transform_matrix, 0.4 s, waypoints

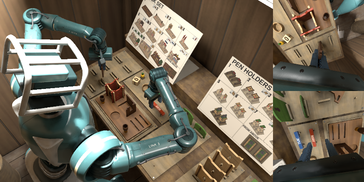R 465 -80 104, 0 -1 -100, -100 5 0, 45. L 392 236 157, 0 1 -100, -74 67 1, 6. Base. Camera -95 -573 1191, 40 45 -80, 74 -67 -1
right matrix: -0.053 -0.999 -0.003 0.465 -0.999 0.053 -0.005 -0.080 0.005 0.003 -1.000 0.104; gripper: 0.045
left matrix: -0.667 -0.745 -0.002 0.392 -0.745 0.667 0.008 0.236 -0.005 0.007 -1.000 0.157; gripper: 0.006
base: 0.000 0.000 0.000

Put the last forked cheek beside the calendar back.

right matrix: -0.054 -0.999 0.006 0.535 -0.999 0.054 -0.001 -0.022 0.001 -0.006 -1.000 0.071
left matrix: -0.959 -0.282 -0.009 0.387 -0.282 0.959 0.005 0.137 0.008 0.007 -1.000 0.181; gripper: 0.000
